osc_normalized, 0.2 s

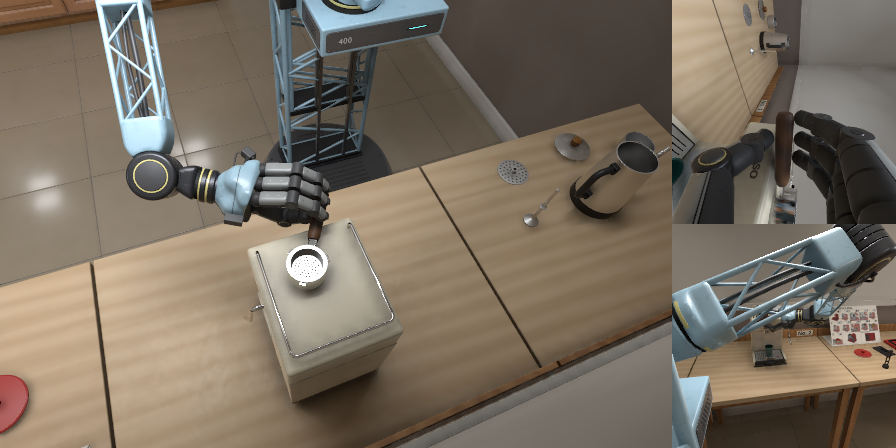R 636 -301 308, 42 89 -17, 9 15 98, 26, tips 0 -26 176, 30 22 178, 0 24 178, -30 23 178. Base. Camera 1026 -452 958, -45 23 -86, 35 93 6

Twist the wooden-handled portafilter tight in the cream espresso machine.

[0.000, 0.000, 0.000, 0.000, 0.000, 0.000, 0.79, 0.000, 0.021, 0.000, 0.000, 0.007, 0.001, 0.000, -0.023, 0.000, 0.000, -0.023, 0.000, 0.000, 0.000, 0.000]
